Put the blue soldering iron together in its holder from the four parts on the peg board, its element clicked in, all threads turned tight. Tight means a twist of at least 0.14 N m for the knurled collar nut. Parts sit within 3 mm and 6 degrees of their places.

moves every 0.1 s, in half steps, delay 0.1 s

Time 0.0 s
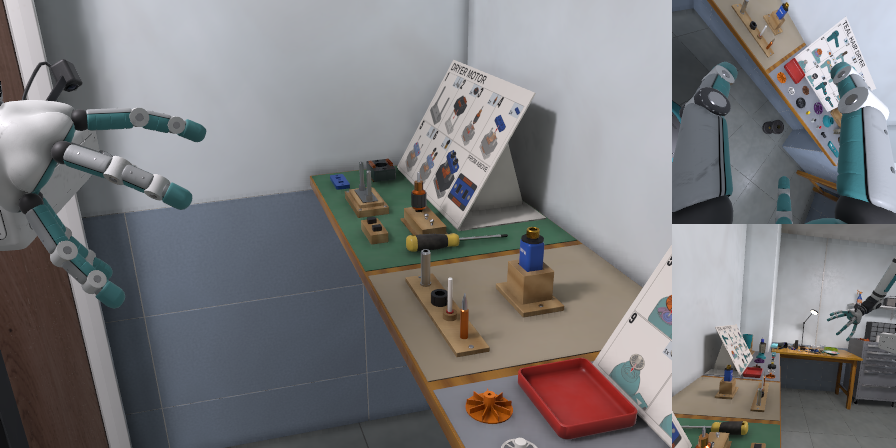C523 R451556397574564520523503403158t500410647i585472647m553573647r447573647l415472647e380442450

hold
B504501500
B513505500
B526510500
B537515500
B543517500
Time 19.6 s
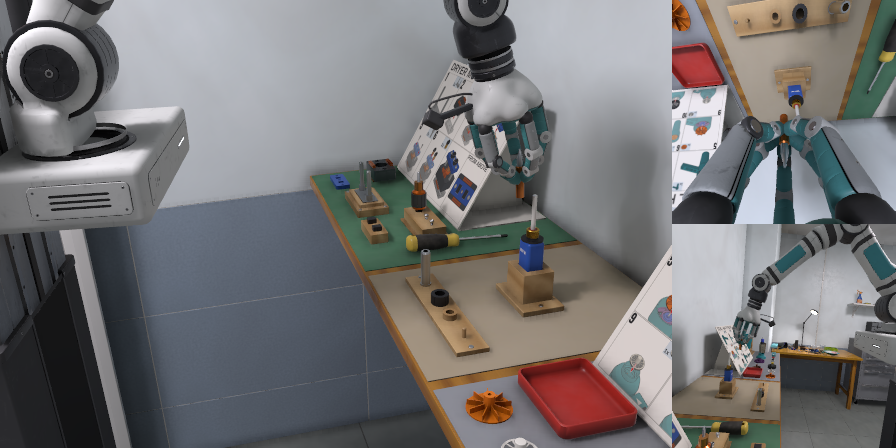C523 R563579481527596503571478566008t500488646i512496645m507510646r493510646l489496645e464459471

R523500521
R510498508500498500500
R501498502i494502497m495494496r503495497l507501496
R499498498502500499500
hold
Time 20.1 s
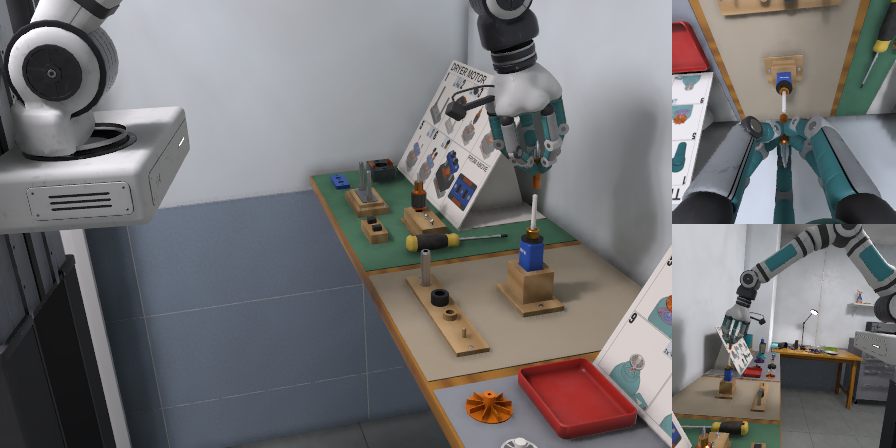C523 R570579487526597503570479569008t500489646i511496645m507510646r493510646l489496646e468463474

hold
R499498498
R499504498502500503500
R499510498502500506500
R501514497502500506500
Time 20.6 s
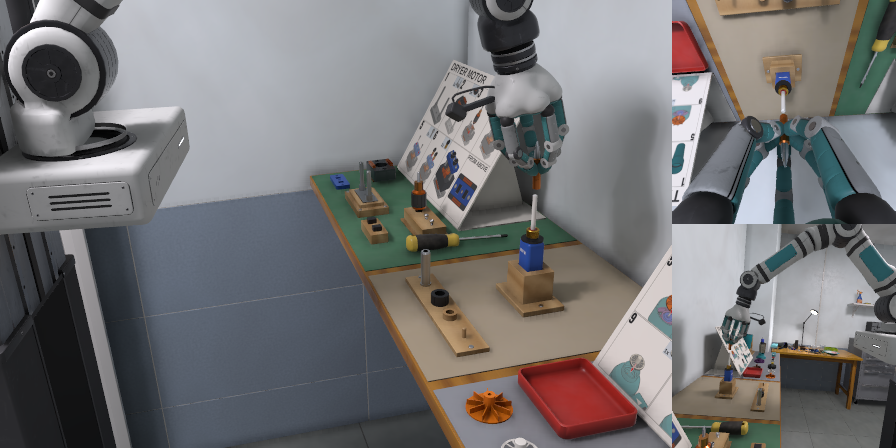C523 R570580487525597504570479568007t500489646i512496645m507510646r493510646l489496645e469464473

R501518497
R499526498
R496532498
R496538498
R499538498
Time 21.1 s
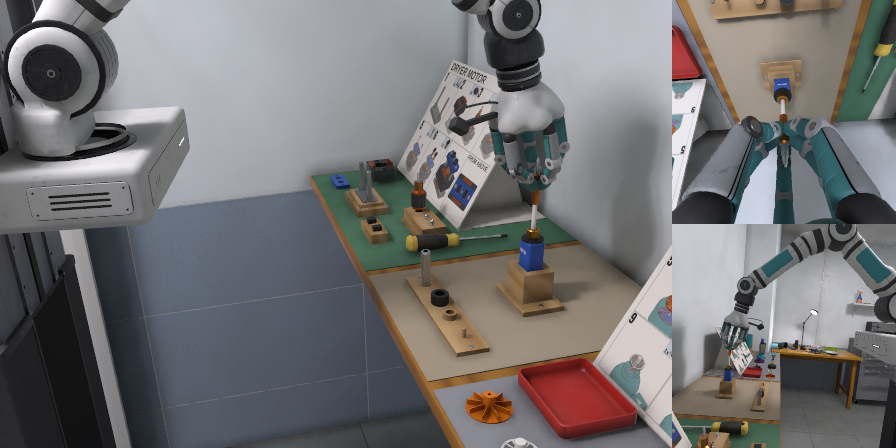C523 R570586487522597505570480568007t500488646i512496645m507510646r493510646l489496645e473467474

R498530497
R498516497i494502497l506502497
R498506497
hold
Rt501506497i493502497m494493495r504494497l507502497
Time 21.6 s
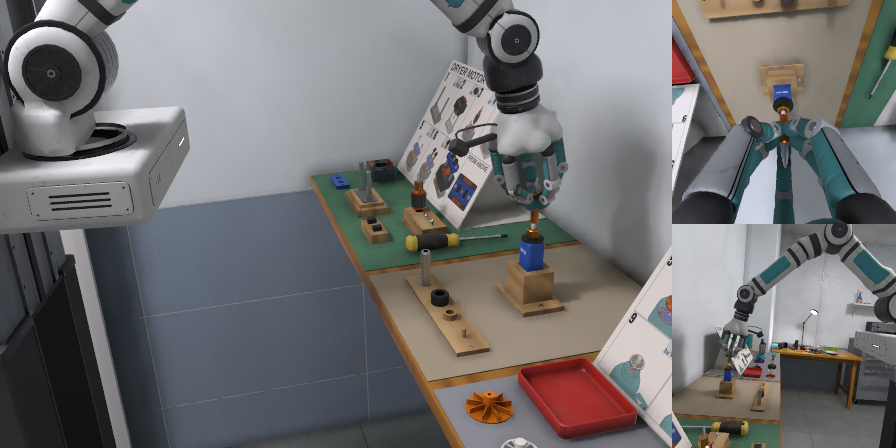C523 R570593487523597505570480568007t500489646i512496645m507510646r493510646l489496645e476470474

Rt501507496i492502496m494492494r505493495l509502495
Rt500506497i494502497m495493495r504495496l507502496
Rt500502499i498500499m498498499r502498499l502501499
R496500498500502500500t500499500i501500500m500501500r500501500l499500500
Rm501501500
Rt500499500i501500500r499501500l499499500
R499500498t500499500i501500500m501501500l499499500
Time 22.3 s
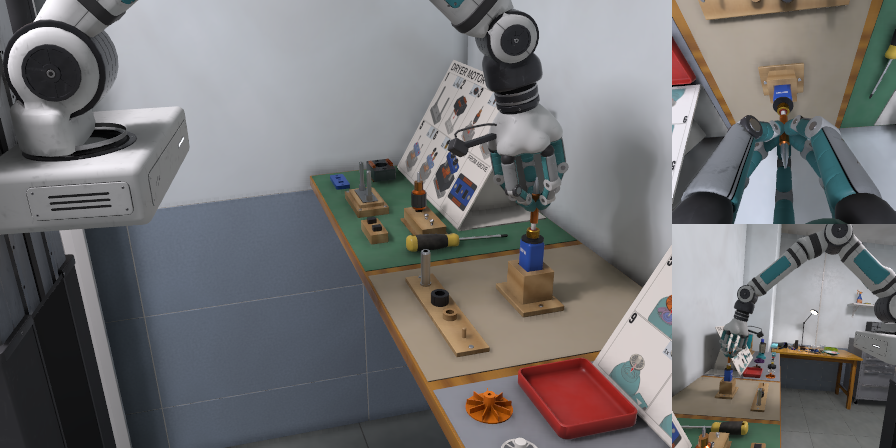C523 R570593487523597505571480568010t500487646i513496646m508511646r492511646l488496646e476470474

Rt500497500i503499500m502502500r498502500l497499500
R499496498t500491500i508497500m504506500r496506500l493498500
R496480498t500489500i511496500m506509500r494509500l490497500
R496460498t500488501i512496501m507510501r492510501l488496501
R494434499501500497500t500491501m506508501r494508501
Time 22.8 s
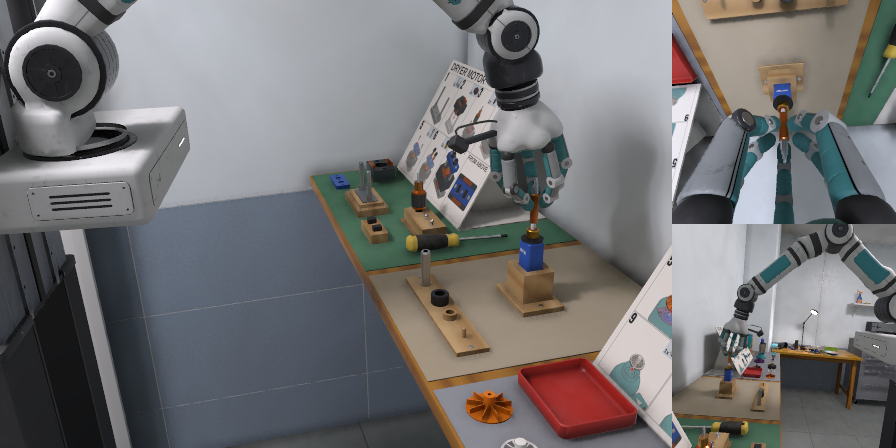C523 R570592487523597505571480568023t500480646i519494646m511515646r489515646l482494646e475470474

R488416501499500496500l494498501
R456440510498496494500
R422480523499494491500
R408518528501492490500
R411546526501490490500
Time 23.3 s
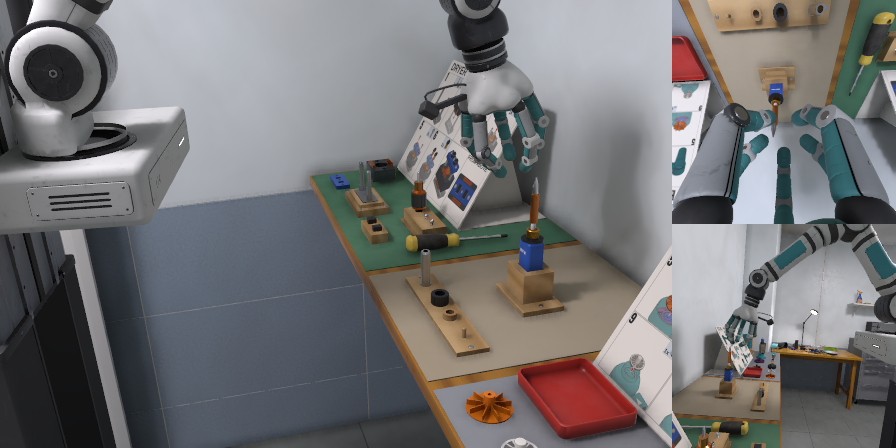C523 R559578491529596505567476570042t500471647i527491647m517523647r483523647l473491647e462458474

R419564523502490492500
R424572519502492492500
R426574518503492491500
R427574520503490491500
R441572516502492492500
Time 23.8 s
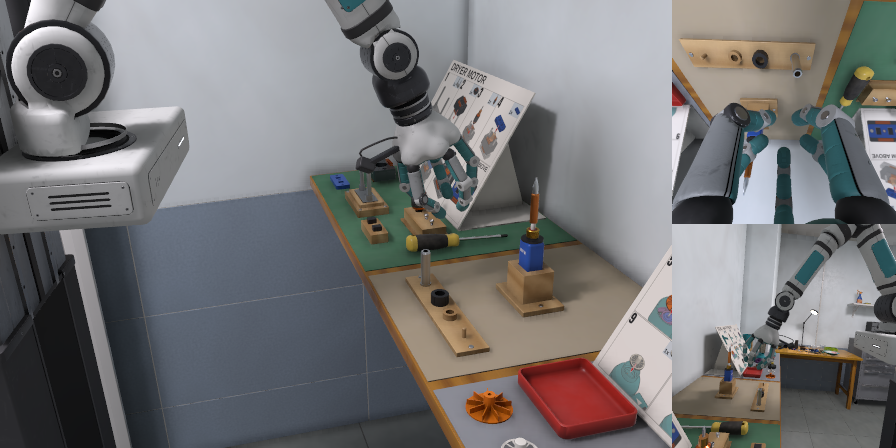C523 R537597498537593509559469575042t500471647i527491647m517523647r483523647l473491647e457456477

R461570509501494494500
R479552504502496496500
R489532502
R496514498
hold
